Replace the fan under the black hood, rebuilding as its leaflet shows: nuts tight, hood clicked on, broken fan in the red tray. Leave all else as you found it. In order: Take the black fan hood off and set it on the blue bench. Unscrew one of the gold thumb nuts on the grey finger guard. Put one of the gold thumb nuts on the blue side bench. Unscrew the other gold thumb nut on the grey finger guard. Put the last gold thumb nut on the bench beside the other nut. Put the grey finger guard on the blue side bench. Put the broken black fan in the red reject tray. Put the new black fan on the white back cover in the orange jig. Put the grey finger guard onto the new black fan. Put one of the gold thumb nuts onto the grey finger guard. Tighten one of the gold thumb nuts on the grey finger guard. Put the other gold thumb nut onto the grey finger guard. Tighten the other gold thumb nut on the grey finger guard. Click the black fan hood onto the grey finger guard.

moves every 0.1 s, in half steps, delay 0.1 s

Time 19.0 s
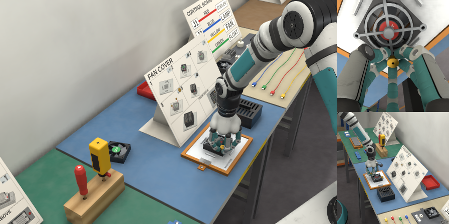C536 R547716493500600500570500429020t500482647i516495647m510514647r489514647l483494647e576575434

R500500498498400500500t500511493i483505489m490485489r511486489l517506489
R502500498498398500500t500517488i475506482m486478482r516481482l522508483
R500498500500398500500t500519487i471504480m486476480r516480482l523511482
R500496500500396500500t500517489i472500482m489477482r516483484l521513484
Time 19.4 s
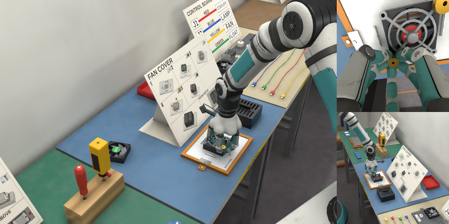C536 R547716493500600500600500506013t500485645i516503644m505514645r489509645l488492644e575575434

R500496500500396502500t500514492i477494487m494479487r515488488l516514488
R500496498500396502500t500516490i475494485m494475484r518486485l518516485
R500496498500398500500t500518488i472496481m493473481r520483482l522517481
R500496498500398500500i471497480
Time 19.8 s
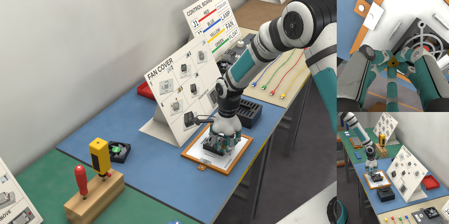C536 R547716493500600500566500575013t500485645i516498645m507513645r491511645l487495645e575575434

R498496500500398500500i470499480m490474480r517481482l522514482
R498496500500396500500m491473480r516481483
R498496500500396500500
R498496498500398500500i470501479m493472481l521515482
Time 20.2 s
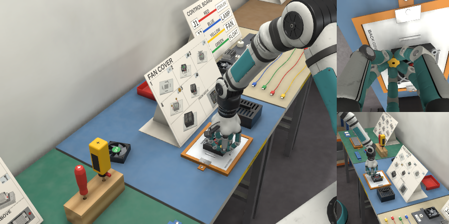C536 R548716493500600500493500600013t500485645i515496645m505514645r492511645l487495644e575575434

R498496498500398500500
R498496498500396500500
R499496496500396500500
R499496496500398500500i471503480m493472481r514481484l521513483
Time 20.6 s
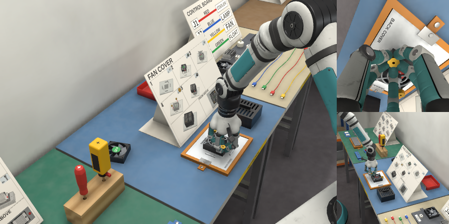C536 R547716494500600500424500565013t500485645i515494645m507513645r493512645l487496644e576575434

R499496496500398500500
R499496494500398500500
R499496494500398500500i471505479r513481484
R501496494500398500500
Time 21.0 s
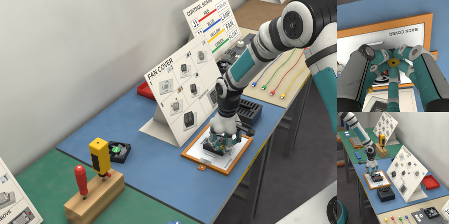C536 R547716494500600500400500502013t500485645i515493645m508513645r493512645l487496644e576575434

R501496494500398500500
R501496494500398500500i471506479m493472481r512481485l521512484
R501496496500396498500
R503496497500396498500
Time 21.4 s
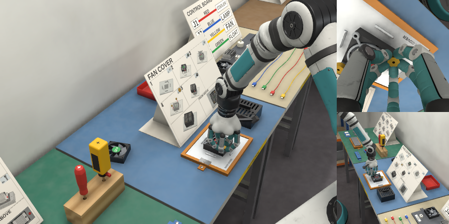C536 R547716493500600500428500431013t500484645i516493646m508512645r494511644l488496644e576575434

R503496497500398500500t500520487i471508478r510481485l521511484
R502496498500398502500
R504496499500398500500
R504496499500426500500i470508478m492472480r509481486l520510484
